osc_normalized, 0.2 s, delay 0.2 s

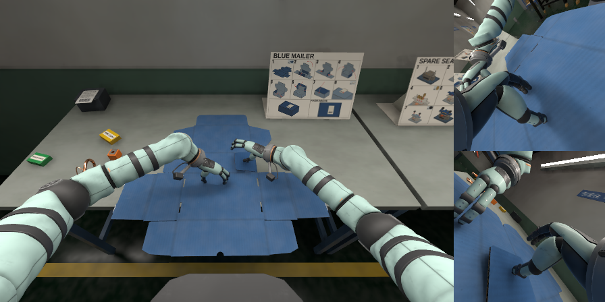R 575 -48 897, 33 52 -79, 41 67 62, 57, tips 12 4 104, 18 74 105, 3 74 105. L 470 45 866, 0 -1 -100, 2 100 -1, 58, tips 13 -4 104, 17 -74 105, 3 -75 105. Base. Head 0 45. Camera 105 0 1444, 66 0 -75, 0 -100 0

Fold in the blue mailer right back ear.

[-0.003, -0.056, 0.221, -0.007, 0.002, 0.032, -0.51, 0.000, 0.000, 0.000, 0.000, 0.006, 0.000, 0.000, 0.007, 0.000, 0.000, 0.000, 0.000, 0.000, 0.000, 0.000, -0.49, 0.000, 0.000, 0.000, -0.001, -0.009, -0.001, 0.000, 0.000, 0.000, 0.000, 0.000, 0.000, 0.000, 0.000]
